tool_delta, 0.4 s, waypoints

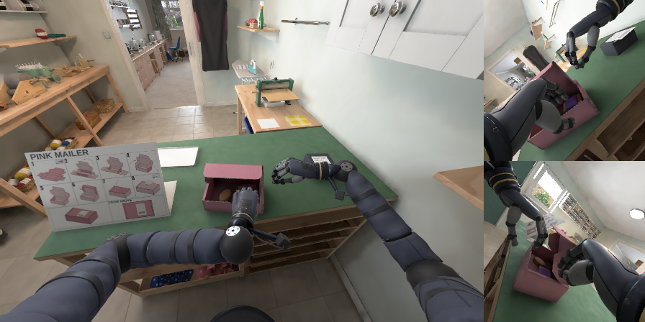R 130 460 401, -62 77 14, -75 -64 16, 0, tips 14 41 124, 22 53 126, 4 54 125, -12 54 122, -27 56 109. L 32 491 314, 7 89 45, -15 45 -88, 39, tips 15 -20 124, 21 -74 125, 3 -74 125, -12 -75 121, -27 -77 109. Base. Head -3 42. Camera 605, 0 67 74, 100 0 0

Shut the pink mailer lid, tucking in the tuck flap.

R505486515488506496509t501494501i499505500m500505501r500505500l500505500 L463487417477508520506t500503500i500497500m501497500r500497500l500497500 B500500500
